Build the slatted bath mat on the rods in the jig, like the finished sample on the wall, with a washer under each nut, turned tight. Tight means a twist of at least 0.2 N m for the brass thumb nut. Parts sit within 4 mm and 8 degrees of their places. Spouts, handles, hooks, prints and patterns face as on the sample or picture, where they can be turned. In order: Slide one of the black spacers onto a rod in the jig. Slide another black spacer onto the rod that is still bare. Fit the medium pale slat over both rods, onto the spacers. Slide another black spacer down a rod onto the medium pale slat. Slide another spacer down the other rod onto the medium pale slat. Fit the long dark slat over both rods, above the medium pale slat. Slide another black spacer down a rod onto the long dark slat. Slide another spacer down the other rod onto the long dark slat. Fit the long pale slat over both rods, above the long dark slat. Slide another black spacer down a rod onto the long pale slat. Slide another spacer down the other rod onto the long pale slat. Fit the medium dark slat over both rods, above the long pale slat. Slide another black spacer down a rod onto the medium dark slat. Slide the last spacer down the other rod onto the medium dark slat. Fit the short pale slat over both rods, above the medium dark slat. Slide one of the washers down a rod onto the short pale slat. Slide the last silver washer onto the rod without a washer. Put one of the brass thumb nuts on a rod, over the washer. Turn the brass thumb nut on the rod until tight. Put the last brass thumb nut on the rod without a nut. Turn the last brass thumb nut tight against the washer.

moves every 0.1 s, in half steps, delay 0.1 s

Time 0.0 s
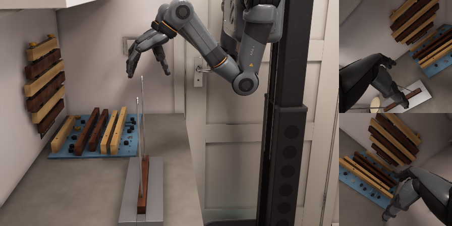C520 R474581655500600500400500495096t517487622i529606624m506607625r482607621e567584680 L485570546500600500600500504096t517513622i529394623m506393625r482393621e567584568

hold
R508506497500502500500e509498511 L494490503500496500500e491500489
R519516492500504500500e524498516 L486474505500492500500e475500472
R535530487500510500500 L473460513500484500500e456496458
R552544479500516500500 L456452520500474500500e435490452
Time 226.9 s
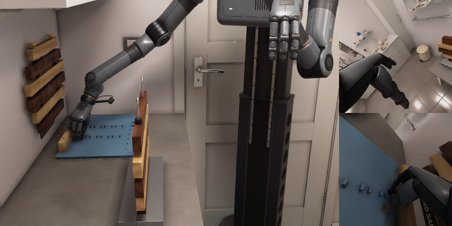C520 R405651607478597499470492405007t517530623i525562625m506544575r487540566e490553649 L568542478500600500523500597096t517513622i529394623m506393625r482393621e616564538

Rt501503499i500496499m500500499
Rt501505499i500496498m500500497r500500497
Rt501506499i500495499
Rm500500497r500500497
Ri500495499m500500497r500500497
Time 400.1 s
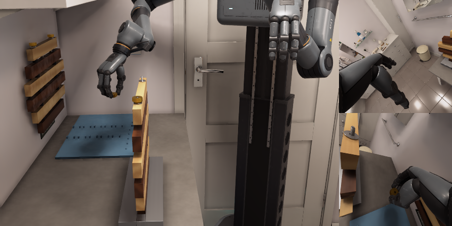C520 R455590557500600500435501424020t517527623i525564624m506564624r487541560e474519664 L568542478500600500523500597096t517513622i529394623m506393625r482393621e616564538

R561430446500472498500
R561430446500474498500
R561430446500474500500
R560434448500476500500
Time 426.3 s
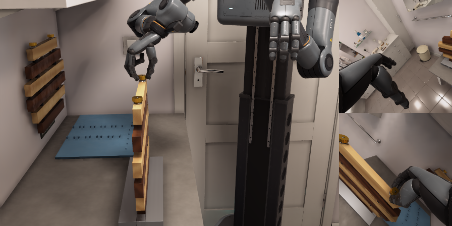C520 R480571534501600500404501473021t515528623i525566625m506565624r487541560e474539625 L568542478500600500523500597096t517513622i529394623m506393625r482393621e616564538

R500500502500418500500t500498500i500503500m500503500
R500498500500400500500t500497500i500502500m500503500
R500498502500392500500
R500498502498394500500t501501500i500497500m500498500r500500507e481410560
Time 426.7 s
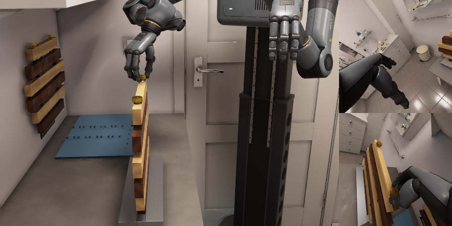C520 R481571534500600501440501420026t516525623i526569625m506568624r487541560e468528639 L568542478500600500523500597096t517513622i529394623m506393625r482393621e616564538

R500498500498410498500t501501500i500496500m500496500
R498496498498432498500i500495500m500496500r500500505
R500498498498462500500i500495500m500501500
R500500500i500495500m500502500
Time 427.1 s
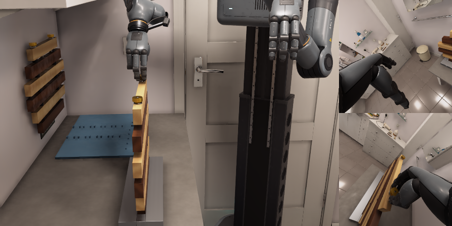C520 R480570535500600501496501400022t517526623i525565625m506565624r487540566e465512647 L568542478500600500523500597096t517513622i529394623m506393625r482393621e616564538

Ri500495500
R500500502500506498500t501504499i500499499m500497499
R500500502500530498500t501507499i500498499m500496499r500500497
R500502500502556500500
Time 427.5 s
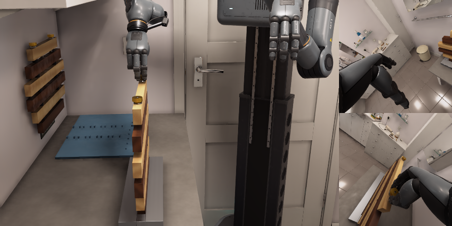C520 R481570535501600500494500400021t517526623i525563625m506565624r487540566e465512647 L568542478500600500523500597096t517513622i529394623m506393625r482393621e616564538

R500502500502580500500i500496499m500497500r500500497
R500502500500600500500t500506499i500496499m500496499r500500497
R500502500500608500500t500507498i500495498m500495498r500500497
R500502500502606500500t501508498i500494498m500494498r500500497
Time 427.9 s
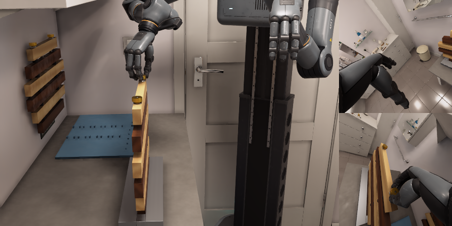C520 R481571534501600500435501424019t517529623i525563625m506565624r487541562e467525642 L568542478500600500523500597096t517513622i529394623m506393625r482393621e616564538

R500502502502590502500t501509498r500500497e524558415
R500500502502568502500t501510497i500494498m500494498
R500500502502538500500r500501498
Rt501506499i500496499m500496499r500501498
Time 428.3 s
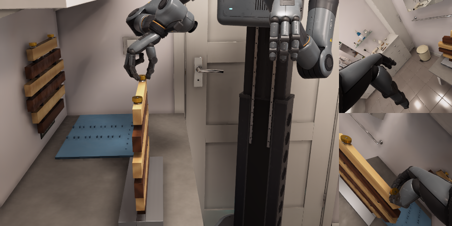C520 R480571534501600500403501475018t517529623i525562624m506564624r487541559e473538625 L568542478500600500523500597096t517513622i529394623m506393625r482393621e616564538

hold
Rt501508498r500501499
Rt500507498
Rt500502500i500499500m500499500
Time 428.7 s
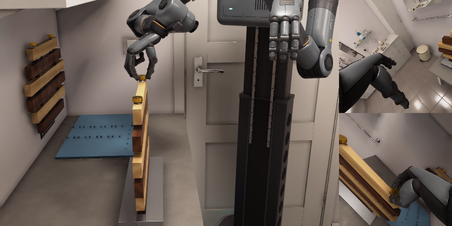C520 R480570534501600500403501477018t517529623i525563624m506564624r487542557e473539624 L568542478500600500523500597096t517513622i529394623m506393625r482393621e616564538

R500502504500494500500t500499500i500501500m500501500r500499501
R500502504500470500500t500498500i500501500
R500502502500444500500t500498500i500502500m500502500
R498500502498418500500t500497500i500502500m500503500e473442575
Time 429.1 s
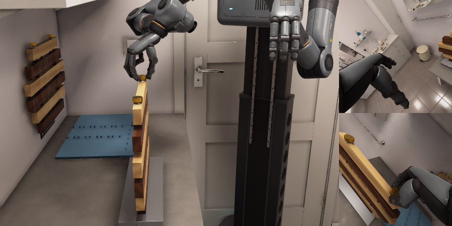C520 R480571534501600501407501463022t517526623i525565625m506565624r487541558e472538626 L568542478500600500523500597096t517513622i529394623m506393625r482393621e616564538

R500498502498400500500t500497500i500503500m500503500
R500496502498392500500t500498500
R502498502498392500500t500504500i500497500m500497500r500499509
R502498500498408500500t500505500i500495500m500495500
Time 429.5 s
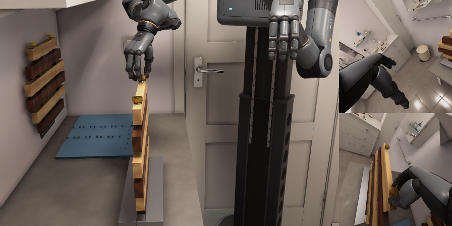C520 R480571535500600501457501410028t517524623i525568625m506568624r487541558e467524643 L568542478500600500523500597096t517513622i529394623m506393625r482393621e616564538

R500496498498430500500t500505500i500499500
R500496498498460498500t500504500i500501499m500495500
Rt500499500m500495500
Rt499500500i500499500m500501500
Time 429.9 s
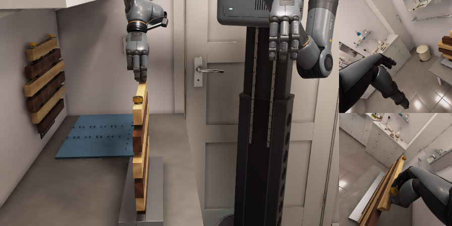C520 R480571535501600501498501400020t517528624i525567624m506563625r487540567e465512647 L568542478500600500523500597096t517513622i529394623m506393625r482393621e616564538

R502498500500506500500t500506499i500496500m500499499r500500499
R502500500500528500500t501510498i500494499m500497498r500500497
R502500500500556500500t501506499i500497499m500497499e507536493
R500500500500582500500t502506498i500497499m500497499r500500497
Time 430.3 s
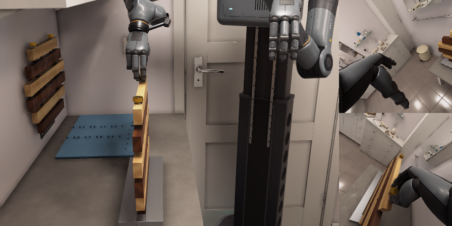C520 R480571535501600501483501401019t516529623i525566624m506563624r487540565e465514647 L568542478500600500523500597096t517513622i529394623m506393625r482393621e616564538

R502500498500600500500t502507498i500496499r500500497
R502500498500608500500t502509498i500495499m500496498r500500497
R502500498500606500500t502510498m500495498r500500497e522574412
R502500498502590502500t502511497i500494499r500500497
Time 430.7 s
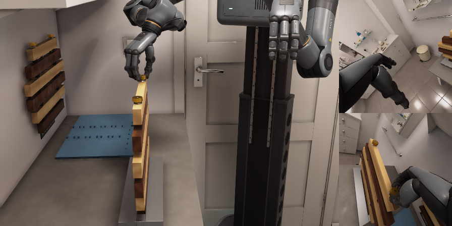C520 R480571535501600500421501439018t516529623i525566624m506562624r487540561e469530638 L568542478500600499523500597096t517513622i529394623m506393625r482393621e616564538

R502500498502568502500t502509498i500495499m500496499
R502500498502538500500t501503500i500499500m500499500r500500501
R500500498500508500500t501499500i500501500m500501500r500500502
R500500498500472500500t501499500i500502500m500501500
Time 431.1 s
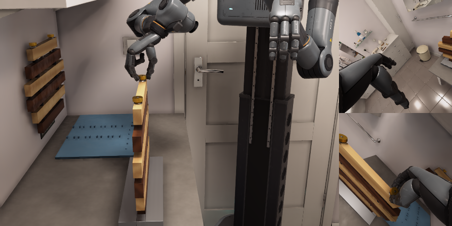C520 R480571534501600500403501476019t515528624i525565625m506562624r487540560e473539624 L568542478500600500523500597096t517513622i529394623m506393625r482393621e616564538

R500500500500444500500t501498500i500503500m500502500e477460550
R500500500500420500500t500498500i500503500m500503500
R500500500500400500500t500497500i500503500m500503500
R500498502498392500500i500501500m500503500
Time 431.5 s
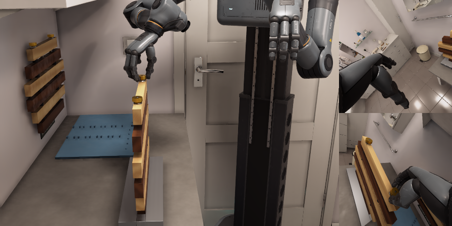C520 R480571534501600501425501434025t516526624i526569625m506566624r487540561e469532634 L568542478500600500523500597096t517513622i529394623m506393625r482393621e616564538

R500498502498394500500t501504500i500497500m500497500r500500506e483414560
R500498502498410500500t501506500i500495500m500495500
R498496498498432500500i500495500
R500498498498464498500t500501500i500495500m500500499
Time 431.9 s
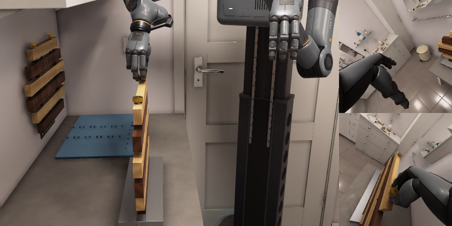C520 R480571535500600501488501401021t517528624i525566625m506564625r487540566e465515647 L568542478500600499523500597096t517513622i529394623m506393625r482393621e616564538

R500500498500490498500t500504499i500499500m500498499
R500500500t500510497i500498499m500496498r500500498
R502500502500506500500t500512497r500500497
R500500500500528500500
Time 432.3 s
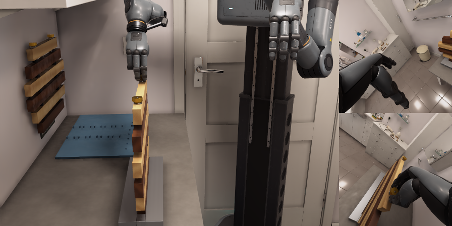C520 R480571535500600500498501400019t517528624i525565625m506564624r487540565e465511647 L568542478500600500523500597096t517513622i529394623m506393625r482393621e616564538

R500500498500556500500i500497499m500495499r500500497
R500500498500582500500m500494498r500500497
R502500498500600500500t502511497i500496499m500493498r500500497
R500500498500608500500t502513497r500500497e517578428
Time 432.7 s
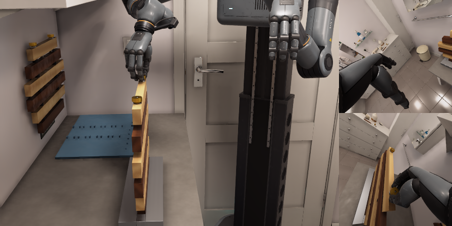C520 R480571535501600500452501413019t516529623i525565624m506565625r487540562e467520645 L568542478500600499523500597096t517513622i529394623m506393625r482393621e616564538

R500500498502606500500i500495499m500492498
R500500500502590500500r500501497
R502500500502570502500m500492497
R502500500502540502500t502513496
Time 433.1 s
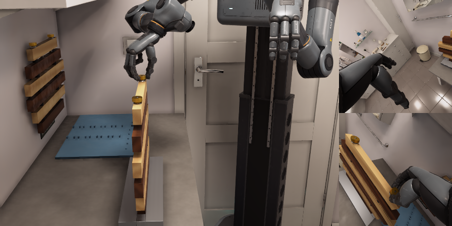C520 R480571534501600500406501467018t516529624i525564624m506564625r487541558e471536629 L568542478500600500523500597096t517513622i529394623m506393625r482393621e616564538

Rr500501499
Rt502512497i500497499m500494498
Rt502509498i500498499m500495498r500501499
Rt501507499m500496499
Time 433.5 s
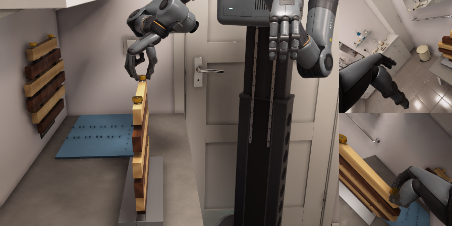C520 R480571534500600500403500477018t517529623i525564624m506564625r487542557e473539624 L568542478500600500523500597096t517513622i529394623m506393625r482393621e616564538

Rt500502500i500499500m500498500
R500500500500494500500t499500500i500500501m500501500r500499501
R500500502500470500500t500499499i500501500
R500500502500444500500t500499500i500502500m500502500e475460555
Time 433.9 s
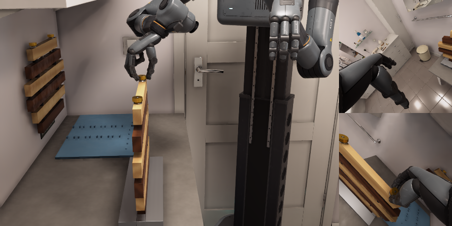C520 R480571534500600501404500472021t516527624i525565625m506565625r487542557e473539624 L568542478500600500523500597096t517513622i529394623m506393625r482393621e616564538

R498500502498420500500t500498500i500502500m500502500
R498500502500400498500t500496500i500504500m500504500
R500498502500392500500i500503500
R502498502498394500500t500505500i500496500m500496500r500499509
